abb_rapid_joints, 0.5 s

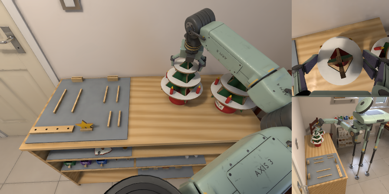R joints 71 99 -75 95 -97 85 41, 801 -226 221, 41 -12 -90, -27 -96 1, 114. Torso joints 605. Base. Head -3 46. Camera 237 -4 596, 70 -3 -72, -5 -100 0
MoveAbsJ [70.8,98.9,-74.7,95.3,-96.5,85.3,41.1], vmax, fine, tool0;
g_MoveTo 114.1;
Set_torso [605.1];
Set_base [0.0,0.0,0.0];
Set_head [-2.9,45.8];

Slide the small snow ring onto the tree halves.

g_MoveTo 120.0;
Set_base [0.0,0.2,0.0];
